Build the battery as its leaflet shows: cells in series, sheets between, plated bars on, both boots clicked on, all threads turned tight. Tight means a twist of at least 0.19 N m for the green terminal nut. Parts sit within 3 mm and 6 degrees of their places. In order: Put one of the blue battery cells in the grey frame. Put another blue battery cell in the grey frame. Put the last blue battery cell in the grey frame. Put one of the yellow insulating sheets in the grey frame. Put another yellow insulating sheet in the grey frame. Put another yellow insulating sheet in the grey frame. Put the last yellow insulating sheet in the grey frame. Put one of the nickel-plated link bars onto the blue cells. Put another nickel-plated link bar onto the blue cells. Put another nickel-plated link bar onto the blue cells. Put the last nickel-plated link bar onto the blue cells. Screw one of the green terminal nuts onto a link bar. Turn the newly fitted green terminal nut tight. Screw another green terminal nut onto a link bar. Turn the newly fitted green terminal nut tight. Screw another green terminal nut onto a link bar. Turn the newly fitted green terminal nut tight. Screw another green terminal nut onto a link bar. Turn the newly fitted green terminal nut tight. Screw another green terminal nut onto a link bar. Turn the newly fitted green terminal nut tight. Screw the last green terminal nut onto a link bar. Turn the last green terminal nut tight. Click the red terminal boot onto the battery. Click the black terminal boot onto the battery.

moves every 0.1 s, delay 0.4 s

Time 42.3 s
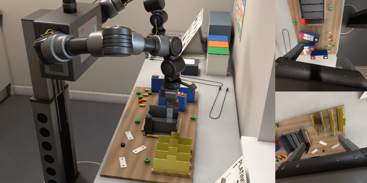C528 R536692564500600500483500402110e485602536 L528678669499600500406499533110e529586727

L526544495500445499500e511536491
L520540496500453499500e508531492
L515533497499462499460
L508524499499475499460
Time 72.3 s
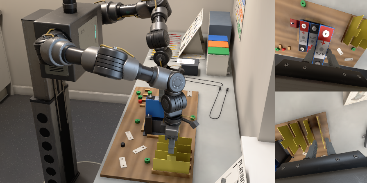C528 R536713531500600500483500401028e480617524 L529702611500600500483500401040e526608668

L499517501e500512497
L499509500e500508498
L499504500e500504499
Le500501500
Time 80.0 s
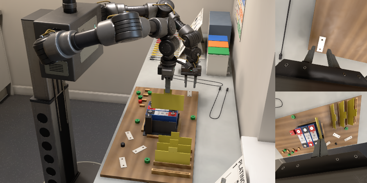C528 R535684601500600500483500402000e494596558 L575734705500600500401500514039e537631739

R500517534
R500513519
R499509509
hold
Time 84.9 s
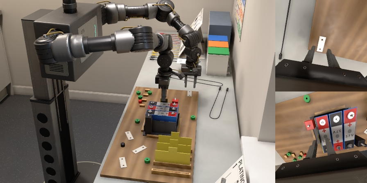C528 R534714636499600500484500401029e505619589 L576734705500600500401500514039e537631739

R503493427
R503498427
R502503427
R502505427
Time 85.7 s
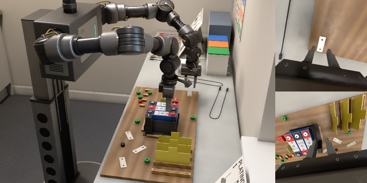C528 R536703588500600500484500401029e496607553 L575734705500600500401500514039e537631739

R502516445500500499500e487515477
R502516456e491520482 L500500500
R501513472
R501508485
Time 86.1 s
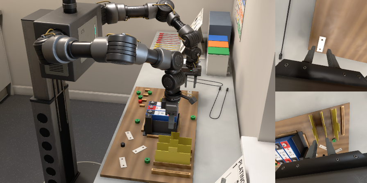C528 R537707560500600500484500401029e489610537 L575734705500600500401500514039e537631739

R500504495
hold
hold
hold
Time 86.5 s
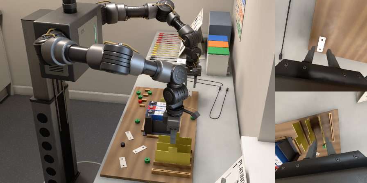C528 R538713545500600501484501401029e485616530 L575734705500600500401500514039e537631739

hold
R500505500
R500511500
R499520500500500501500
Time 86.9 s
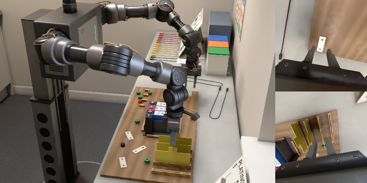C528 R538713544501600500484500401029e484616530 L575734705500600500401500514039e537631739

R499523500
R500520500
R500513500
hold
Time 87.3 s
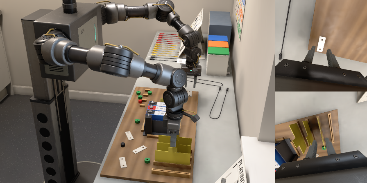C528 R538716544500600500484500401029e485618530 L575734705500600500401500514039e537631739

hold
hold
R500500500500500500472
hold
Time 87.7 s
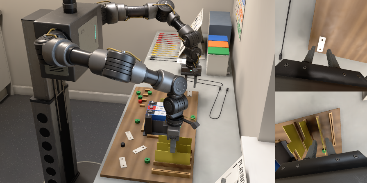C528 R538723544500600500484500401029e486623531 L576734705500600500401500514039e537631739

hold
hold
hold
hold
hold
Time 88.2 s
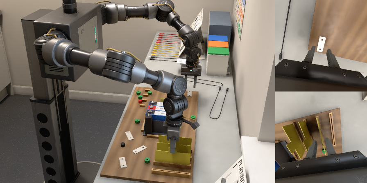C528 R538723544500600500484500401023e486623531 L576734705500600500401500514039e537631739

hold
R500494500
R500486501
R500473501
R499463503
R499450508
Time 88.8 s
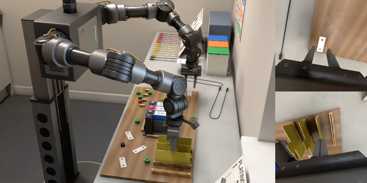C528 R538723544500600500483500401000e486623531 L575734705500600500401500514039e537631739

R499444515
R499444527e497461510
R498450539
R497460552
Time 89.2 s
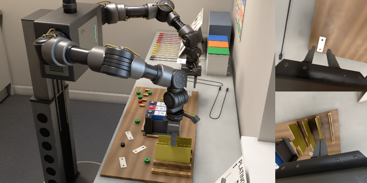C528 R538715545500600500484500401000e485617530 L576734705500600500401500514039e537631739

R496470562
R496480569
R496487572e517484539
R496494574e519486545
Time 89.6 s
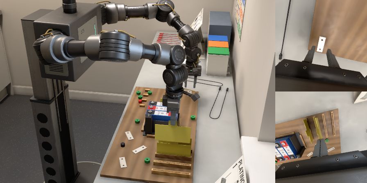C528 R538694554500600500484500401000e483603533 L575734705500600500401500514039e537631739

R495499575e520492548
R495505574e521502547
R496510571
R497515563
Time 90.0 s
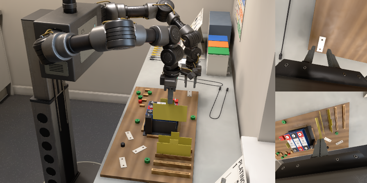C528 R536685579500600500484500401000e488597544 L575734705500600500401500514039e537631739

R497518554
R497519541
R498517530
R499513517
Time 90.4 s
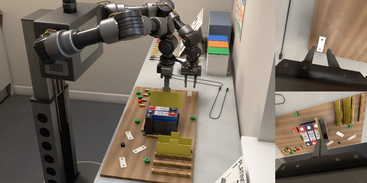C528 R534686608500600500484500401000e496596563 L575734705500600500401500514039e537631739

R499508508
R499504501
hold
R500500499
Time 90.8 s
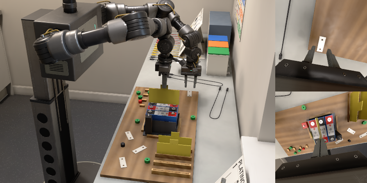C528 R533693625499600500483500401000e501602577 L576735705500600500401500514039e537631739

hold
R500500500500501500500
hold
hold
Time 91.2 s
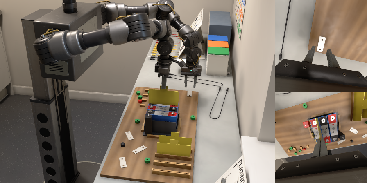C528 R532695627500600500484500401000e502604579 L576734705500600500401500514039e537631739

R500501500
R500503499
R500507499
R499508499
R499507499
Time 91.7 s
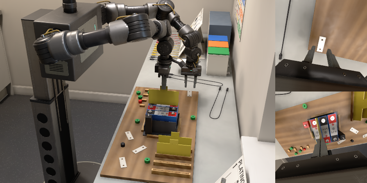C528 R532695627500600500483500402000e502604578 L576734705500600500401500514039e537631739

R499505499
R500503500
R500501500
hold
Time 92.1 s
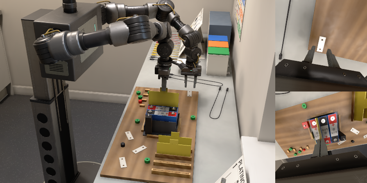C528 R532698627500600500483500401000e502605578 L576734705500600500401500514039e537631739

hold
R500504500
R500509500
R500519500
R500526500
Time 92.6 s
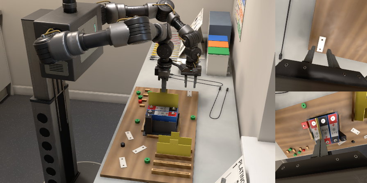C528 R532699627500600500483500401000e502606578 L576734705500600500401500514039e537631739

R500532500
R500532500
R499529499
R499523500
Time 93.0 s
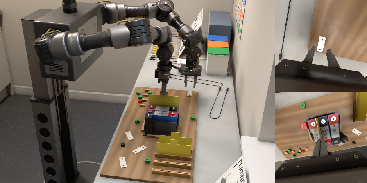C528 R532704627499600500483500402000e503609579 L575734705500600500401500514039e537631739

R500515500
R500508500
hold
R500500500500500499500
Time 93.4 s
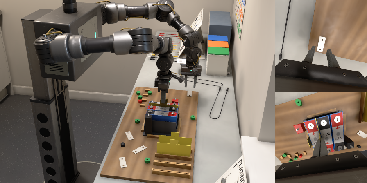C528 R532716627499600500483500401000e505618580 L576734705500600500401500514039e537631739

Re500497502
hold
hold
hold
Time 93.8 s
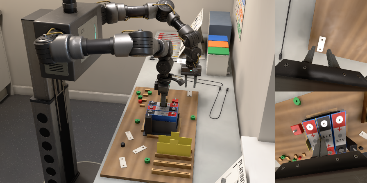C528 R532719627499600500483500401000e505621580 L575734705500600500401500514039e537631739

R500500499500500500514
hold
hold
hold
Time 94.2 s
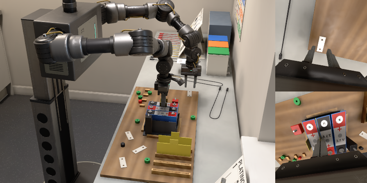C528 R532719627500600500483500401000e505620580 L575734705500600500401500514039e537631739

hold
hold
R500495500
R500489499500500500514
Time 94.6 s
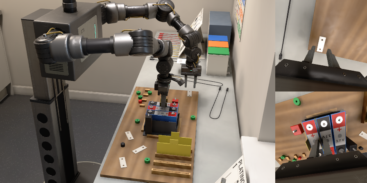C528 R533719627500600500483500401015e505620580 L576734705500600500401500514039e537631739

R501480492
R502474481
R504472464
R505475449
R506484437500499500500
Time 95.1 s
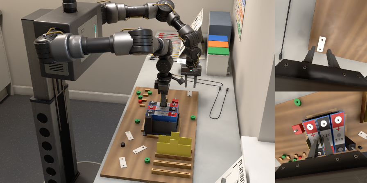C528 R533716626500600500483500401027e505619580 L576734705500600500401500514039e537631739

R507493429e483489453
R508500425
R508503424
R508507426
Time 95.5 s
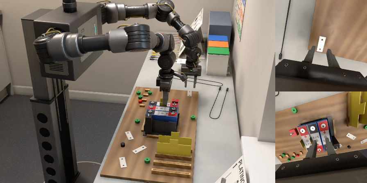C528 R534706612500600500483500401029e502611569 L575734705500600500401500514039e537631739

R507511429
R506514438
R505514452
R503512470
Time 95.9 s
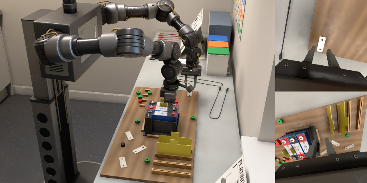C528 R538706583500600500484500401029e495609551 L576734705500600500401500514039e537631739

R502508484e498511493
R501504494e499508496
R500502498e500506498
hold
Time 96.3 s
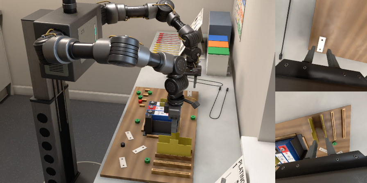C528 R541711561500600501484501401029e490612539 L576734705500600500401500514039e537631739

hold
hold
R499505501
R499512501
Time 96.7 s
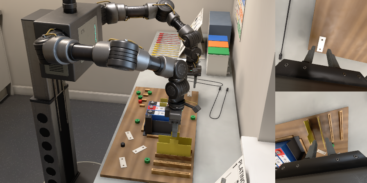C528 R541713558500600500484500401029e490615537 L575734705500600500401500514039e537631739

R499520500
R500524499
R500521499
R500514500
hold
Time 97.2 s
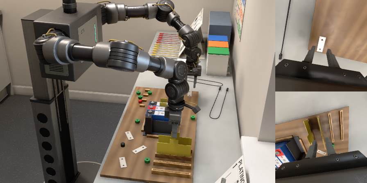C528 R541715558500600500484500401029e490617537 L575734705500600500401500514039e537631739

hold
hold
R499500500499500500472
hold
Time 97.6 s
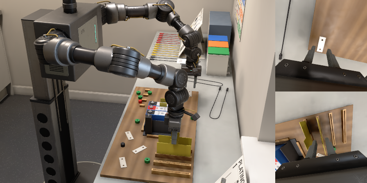C528 R541723558500600500484500401029e491622538 L576734705500600500401500514039e537631739

hold
hold
hold
hold
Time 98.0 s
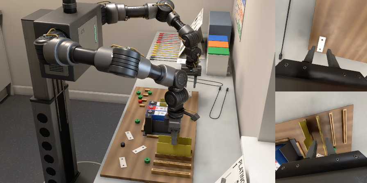C528 R541723558500600499484499401029e491622538 L575734705500600500401500514039e537631739

hold
hold
R500496500
R500490500
R500480501
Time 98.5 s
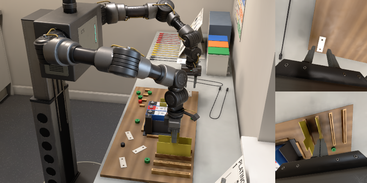C528 R541723558500600499484499401000e491622538 L575734705500600500401500514039e537631739

R499471503
R499459507
R498450512
R497444521e494461506
R495445530e496462511
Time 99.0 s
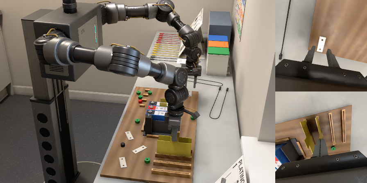C528 R541720558500600499484499401000e491620538 L576734705500600500401500514039e537631739

R493451541e500467517
R492459551e503473522
R490472559e508480528
R490483564
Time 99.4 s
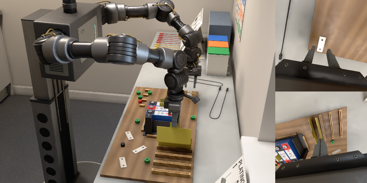C528 R540702562500600499484499401000e489608538 L576734705500600500401500514039e537631739

R489495566
R490505565
R491514558501501500500
R492520549
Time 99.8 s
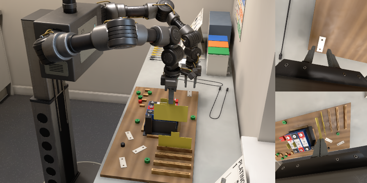C528 R537686581500600499484499401000e489597546 L575734705500600500401500514039e537631739

R493521536
R496519524
R498514514
R499509506
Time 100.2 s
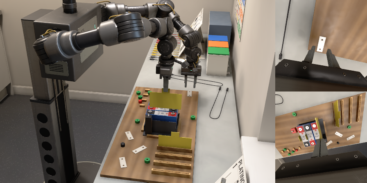C528 R533686605500600499483499401000e496598560 L575734705500600500401500514039e537631739

hold
hold
hold
R500500500
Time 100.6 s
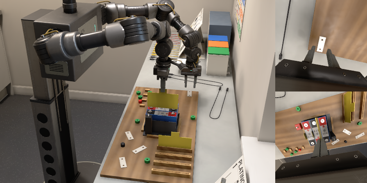C528 R531694616500600499483499402000e500603568 L576734705500600500401500514039e537631739

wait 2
R499501500
R499502499
R499505499
R499507499
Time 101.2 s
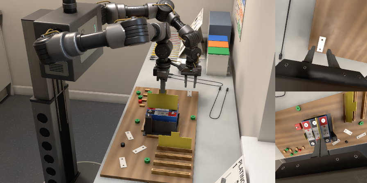C528 R531695617500600500483500401000e500604568 L576734705500600500401500514039e537631739

R499508499
R500507499
R500505499
R500503500
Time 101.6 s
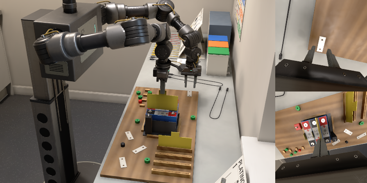C528 R530696617500600500483500401000e500605568 L575734705500600500401500514039e537631739

hold
hold
R499500500
hold
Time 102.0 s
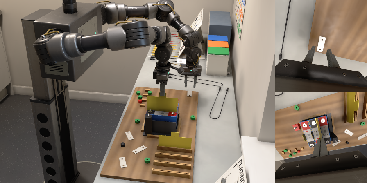C528 R530699616500600500483500401000e501607568 L576734705500600500401500514039e537631739

hold
R500504500
R500510500
R500519500
R500526500e504515503
R500531500
